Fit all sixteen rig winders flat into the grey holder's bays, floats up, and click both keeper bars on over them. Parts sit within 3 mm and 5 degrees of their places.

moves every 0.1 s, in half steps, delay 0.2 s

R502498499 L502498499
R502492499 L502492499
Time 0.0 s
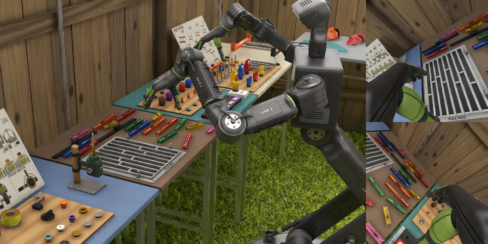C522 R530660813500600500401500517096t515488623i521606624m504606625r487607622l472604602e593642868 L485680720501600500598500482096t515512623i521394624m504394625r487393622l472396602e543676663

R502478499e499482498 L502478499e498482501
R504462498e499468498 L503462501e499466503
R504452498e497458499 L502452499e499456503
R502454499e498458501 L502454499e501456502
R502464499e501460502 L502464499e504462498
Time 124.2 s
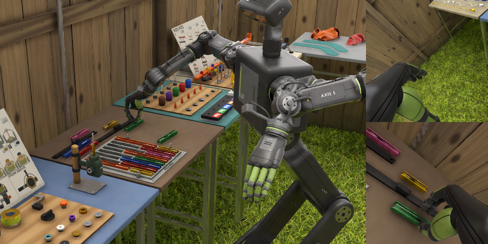C522 R450727805501600500411501546019t515530624i524564625m506564625r490540566l479539559e531648832 L551673561500600500555500583096t515512623i521394624m504394625r487393622l472396602e638612600

hold
hold
R498500496
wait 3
R498514501500502500500t500495500i500504500m500504500
R498528501500504500500
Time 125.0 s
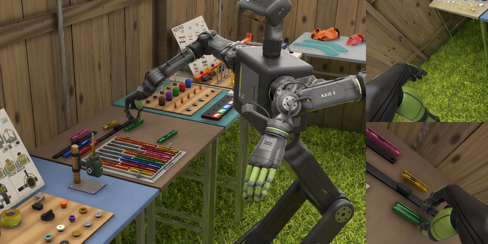C522 R450727805501600500411501546019t515530624i524564625m506564625r490540566l479539559e531648832 L551673561500600500555500583096t515512623i521394624m504394625r487393622l472396602e638612600

R500530500
R500520500
R499508498i500501500
R499502498
hold
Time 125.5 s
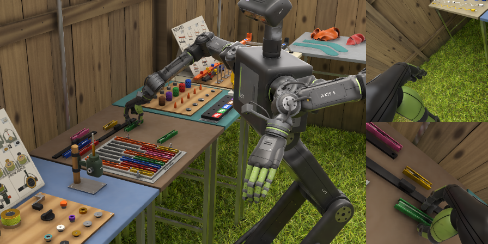C522 R450733805501600500412501547028t515525624i524568626m506568625r490540566l479539559e529650831 L551673561500600500555500583096t515512623i521394624m504394625r487393622l472396602e638612600

hold
Rt500504500i500495500m500495500
hold
Ri500494500m500495500
Rt500503500i500494500m500495500
Rt500503501i500494500m500495500
Ri500495500m500495500
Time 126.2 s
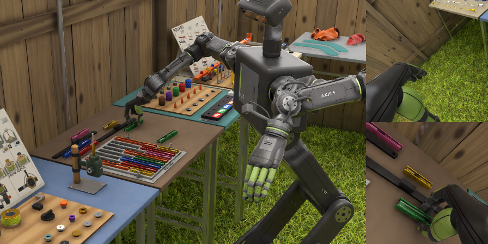C522 R450733805501600500412501547020t515529624i524563626m506563625r490540566l479539559e529650831 L551673561500600500555500583096t515512623i521394624m504394625r487393622l472396602e638612600

Rt500502499i500498499m500499499
Rt501507497i499497498m500498498r500500498l500501499
R500500500t501512496i499496498m499497498r500500497l501500497
Rl501500497
R500494500i499494498m500495498r500500497l501500497
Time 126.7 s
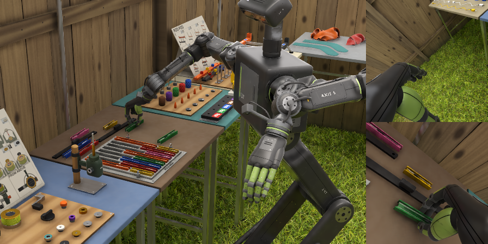C522 R450733805501600500412501547015t515529624i524559625m507560625r490540566l479539559e529650831 L551673561500600500555500583096t515512623i521394624m504394625r487393622l472396602e638612600

R500474500r500500497
R499452498500498500500m500495498r500500497l500500498
R498448492500484500500r500500497l500500498
R496458482502472499500
R491470467502466499500r500501497l500501498
